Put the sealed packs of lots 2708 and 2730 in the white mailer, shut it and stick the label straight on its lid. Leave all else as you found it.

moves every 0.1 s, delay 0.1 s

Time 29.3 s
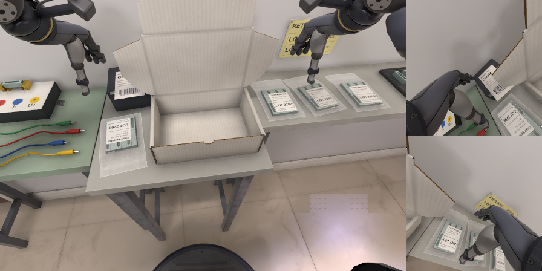C553 R561576362500600500496500600096t515488623i521606624m504606625r487607622l472604602e617570295 L436574350500600500504500400096t515512623i521394624m504394625r487393622l472396602e377562285 E498553

hold
R501500500
R502500501 L499500499 B499500503
R503500502500501500500 L497500498 B497500506
R503499502 L495500497500499500500 B496500509
R504499502500501500500 L494499497 B494500511
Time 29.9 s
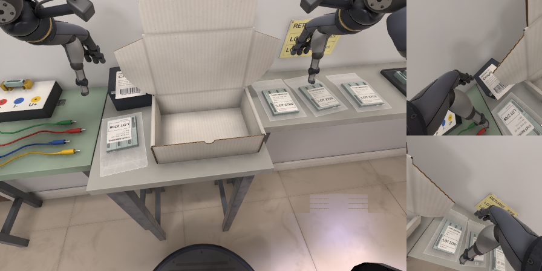C553 R562576362500600500497500600096t515488623i521606624m504606625r487607622l472604602e617570295 L435574349500600500504500400096t515512623i521394624m504394625r487393622l472396602e376562283 E498553

R506499503500501500500 L495499497500499500500 B493500513
R509500503500502500500 L496500497500499500500 B492500515
R511500503500502500500 L496500497500498500500 B492500517
R512500504500503500500 L495500498 B491500519
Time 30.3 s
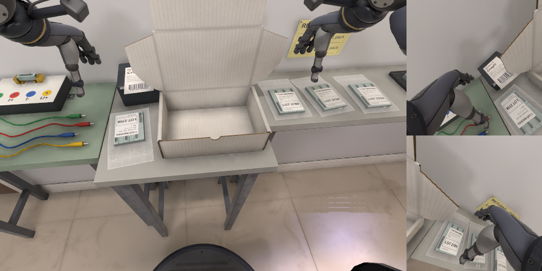C553 R565576364500600500499500600096t515488623i521606624m504606625r487607622l472604602e618569295 L433574348500600500506500400096t515512623i521394624m504394625r487393622l472396602e375562281 E498553

R514500503500503500500 L495499498 B490500521
R516500502500503500500 L496500498 B489500522
R518500501500504500500 L498500498500499500500 B488500523
R520500501500504500500 L498500498 B488500523
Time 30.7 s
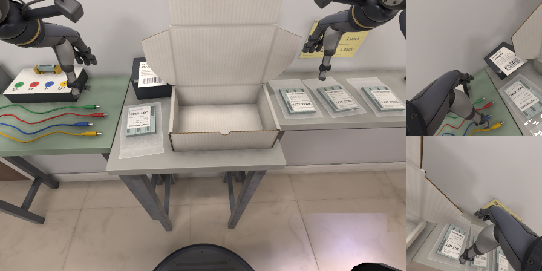C553 R572576365500600500503500600096t515488623i521606624m504606625r487607622l472604602e620569292 L432574348500600500507500400096t515512623i521394624m504394625r487393622l472396602e374562279 E498553

R521500501500504500500 B488500524
R520499501501505500500 B488500524
R520500500501505499500 B488500523
R521500498500504499500 B488500523
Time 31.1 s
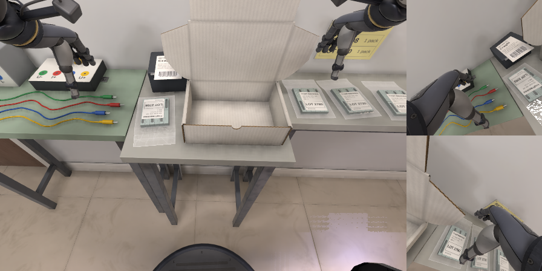C553 R580576366500600500510500599096t515488623i521606624m504606625r487607622l472604602e623569288 L431574347500600500508500400096t515512623i521394624m504394625r487393622l472396602e374562278 E498553

R522500498500504500500 B489500522
R521500498500504500500 L501500500 B489500521
R520500497500504500500 L502500501 B490500519
R519500496500504500500 L503500502500501500500 B491500518
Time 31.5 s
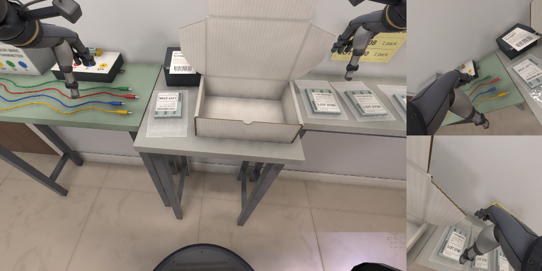C553 R589576365500600500516500599096t515488623i521606624m504606625r487607622l472604602e626568283 L431575347500600500508500400096t515512623i521394624m504394625r487393622l472396602e374562279 E498553

R518500496500504500500 L503499502 B492500516
R516500496500504500500 L504500502 B493500513
R515500495500503500500 L505500502500501500500 B494500511
R513500495500502500500 L505500503 B496500508
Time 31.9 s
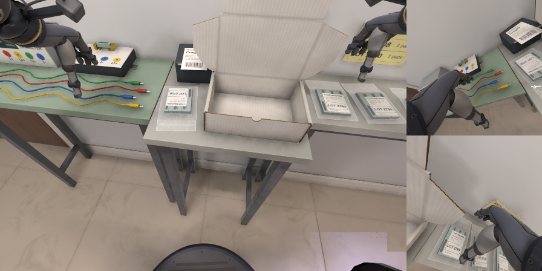C553 R597576363500600500522500598096t515488623i521606624m504606625r487607622l472604602e629567279 L433574348500600500507500400096t515512623i521394624m504394625r487393622l472396602e375562281 E498553

R511500495500502500500 L505500503500501500500 B497500506
R508500496500502500500 L505500503500501500500
R507500496500502500500 L505500503
R505500496 L505499502500501500500
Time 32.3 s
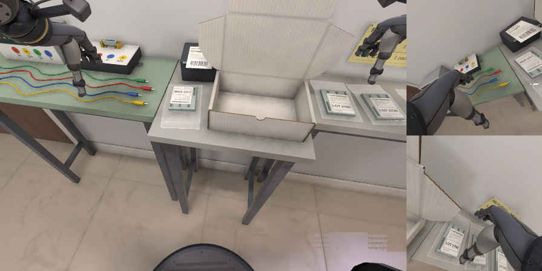C553 R601576361500600500525500597096t515488623i521606624m504606625r487607622l472604602e631566275 L435574349500600500505500400096t515512623i521394624m504394625r487393622l472396602e377563284 E498553

R504500497 L504500502
hold
L500500500
hold
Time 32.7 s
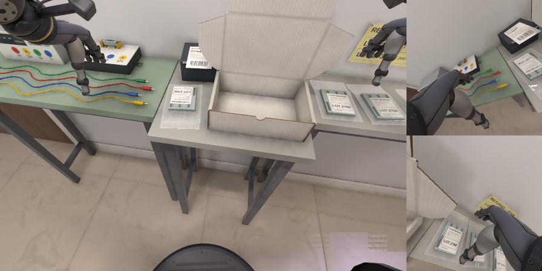C553 R603576360500600500525500597096t515488623i521606624m504606625r487607622l472604602e632565274 L436574350500600500504500400096t515512623i521394624m504394625r487393622l472396602e377563285 E498553

hold
E493500
E471500
L500500500 E442500
E422500
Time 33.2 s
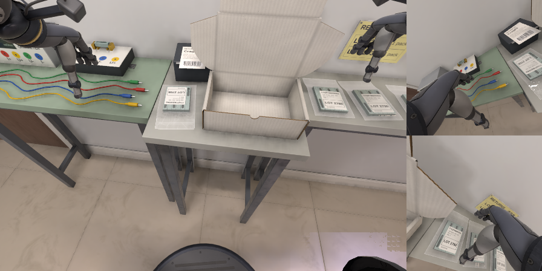C553 R590576369500600500516500599096t515488623i521606624m504606625r487607622l472604602e627565287 L425574343500600500514500401096t515512623i521394624m504394625r487393622l472396602e373563273 E492553

E422500
E445500
hold
hold
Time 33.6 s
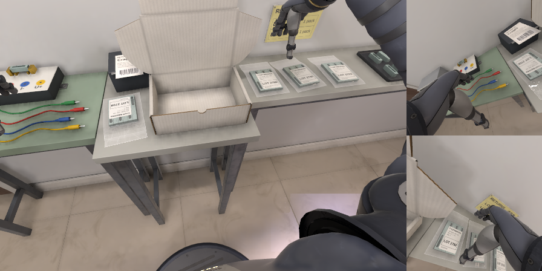C553 R550576388500600500489500599096t515488623i521606624m504606625r487607622l472604602e609565318 L399574319500600500540500408096t515512623i521394624m504394625r487393622l472396602e367563237 E477553

hold
hold
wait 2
R503501501500494500500t500503501i500497501m500497500r500497500l500498501 L504501503500506500500t500497501i500503501m500503500r500503500l500502501
R506502501500488500500t500505501i500495501m500495500r500495500l500497502 L508502507500512500500t500496501i500505501m500505500r500505500l500503502
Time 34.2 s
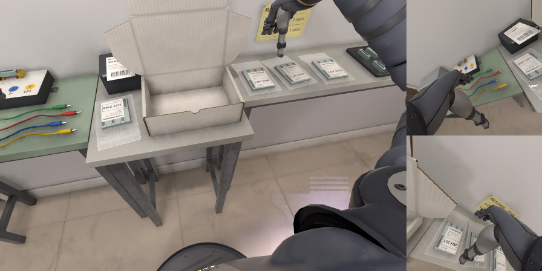C553 R549576389500600500486500599096t515488623i521606624m504606625r487607622l472604602e608565319 L398574318500600500540500408096t515512623i521394624m504394625r487393622l472396602e367563236 E476553

R509502502500484500500m500495500r500495500 L510503510500516500500t500495501m500505500r500505500
R510503502500482500500t500505500i500495500m500495500r500495500 L512503512500518500500t500495501i500505500m500505500r500505500
R510503502500481500500t500505501i500498500m500499500l500497502 L512504512500520500500t500494501i500503500m500501500l500503502
R510503502500481500500t500514502i500493501m500497500 L512504512500520500500t500486502i500507501m500503500
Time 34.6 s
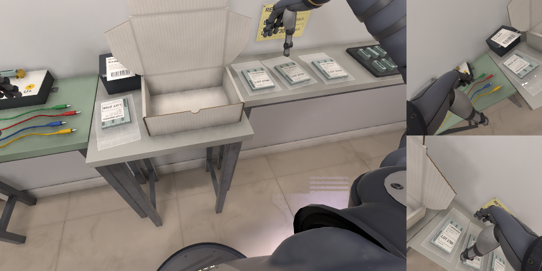C553 R552577390500600500463500593090t515494624i521599625m504600625r488600622l472601604e612564315 L403576323500600500517500401090t515506624i521401625m504400625r488400622l472399604e368565238 E476553

R509503503500481500500t500501500i500499500 L512504512501519500500t500497500i500502500m500501500
R510503503500481500500t500497499i500501500 L512504512501519499500t500503499i500499500
R510503502500481500500 L512504512500519499500
R510503502500480500500 L512504512500520500500
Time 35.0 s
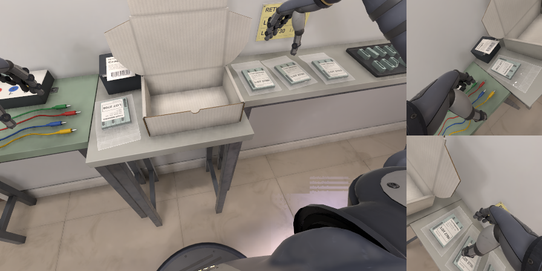C553 R556578391500600500438500579086t515497625i521598626m504598625r488599622l472599605e613564314 L408578328500600500487500401085t515502625i521403626m504401625r488401622l472401605e370567243 E476553

R509503502500480500500t500499500 L513504512500520500500
R509503503500481500500 L512504512500519500500
R510503503500481500500 L512504512500519500500
R510503502500480500500 L512504511501519500500
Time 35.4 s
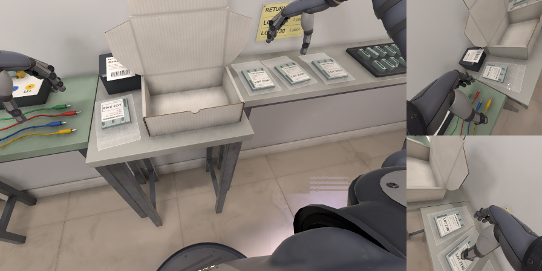C553 R560580392500600500418500558088t515495624i521599626m504598625r488599622l472599605e611565316 L413579333500600500459500409088t515505624i521402625m504401625r488401622l472401605e373568249 E476553

R510502502500480500500 L512504511501519500500
R509502502500481500500 L512504512500519500500
R509503502500481499500 L512504512500520500500
R509504502500481499500 L512504512500520500500
